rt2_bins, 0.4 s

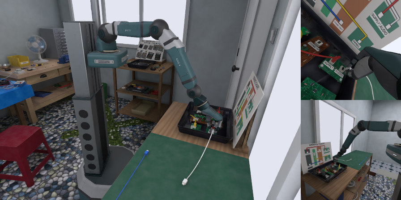R 675 -291 831, 3 -8 -100, 93 -37 6, 2, tips 15 36 124, 16 59 126, 6 45 64. Base. Camera 376 -1080 1358, -4 91 -42, 100 6 2

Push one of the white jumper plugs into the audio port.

0 128 130 136 128 128 129 255 128 128 128 128 128 128 128 128 128 128 128 128
